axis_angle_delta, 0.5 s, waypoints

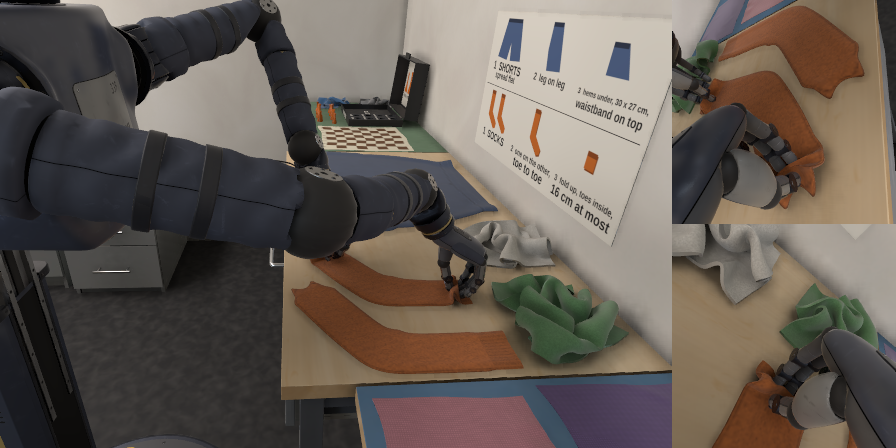R 657 93 158, 0 0 -100, 100 0 0, 3, tips 15 38 125, 21 57 126, 4 54 126, -12 51 122, -28 54 109. L 420 210 158, 0 0 -100, -58 82 0, 7, tips 15 -35 124, 21 -57 125, 4 -57 125, -12 -52 122, -28 -54 109. Base. Camera 379 -592 624, 6 89 -45, 100 -5 4

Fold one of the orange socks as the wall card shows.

right position: -0.1 -0.1 -0.2; rotation: -0.49 0.76 -0.42 0.2; gripper: 0.0; thumb: 0.0 0.8 -0.2; index: 0.0 -0.9 -0.1; middle: 0.0 -0.6 -0.1; ring: 0.0 -0.5 0.0; little: 0.1 -0.5 0.0
left position: 0.1 0.0 -0.1; rotation: 0.67 0.70 0.25 0.1; gripper: 0.0; thumb: 0.0 -1.0 0.0; index: 0.0 0.9 0.0; middle: 0.0 0.8 0.0; ring: 0.0 0.4 0.0; little: 0.0 0.5 0.0
base: 0.0 0.0 0.0
